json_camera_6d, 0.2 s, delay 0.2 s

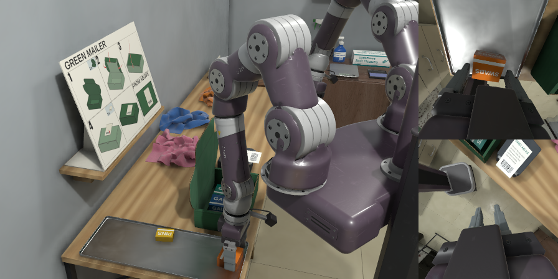R 307 -84 1379, -22 92 34, -57 -40 72, 28. L 70 309 1110, 0 88 47, 36 -44 82, 80. Base. Camera 841, 0 -87 -49
{"right": {"position": [0.307, -0.084, 1.379], "rotation": [-0.791, 0.040, -0.610, -0.573, -0.399, 0.716], "gripper": 0.028}, "left": {"position": [0.070, 0.309, 1.110], "rotation": [-0.931, -0.170, 0.323, 0.365, -0.443, 0.819], "gripper": 0.080}, "base": [0.000, 0.000, 0.000]}

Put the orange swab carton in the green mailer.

{"right": {"position": [0.308, -0.084, 1.378], "rotation": [-0.791, 0.040, -0.611, -0.573, -0.400, 0.716], "gripper": 0.028}, "left": {"position": [0.071, 0.311, 1.111], "rotation": [-0.931, -0.171, 0.323, 0.365, -0.444, 0.818], "gripper": 0.052}, "base": [0.000, 0.000, 0.000]}
